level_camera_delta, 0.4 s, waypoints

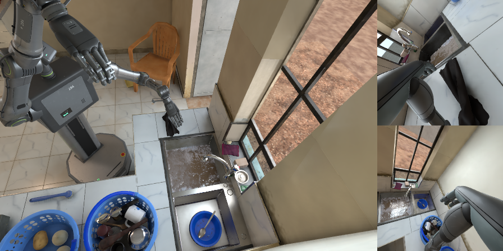R -271 444 532, 0 100 0, 84 0 -55, 114, tips 18 -13 147, 25 124 148, 5 125 149, -15 125 145, -33 123 122. L -21 1256 952, 22 97 10, -44 1 90, 114, tips 18 35 134, 25 -145 134, 5 -146 134, -15 -146 130, -35 -143 106. Camera 2103, 7 81 58, 100 -8 0

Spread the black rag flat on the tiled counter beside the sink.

R500500500500500500500 L499526502501501500500t500500499i500497499m500498499r500498498l500499499
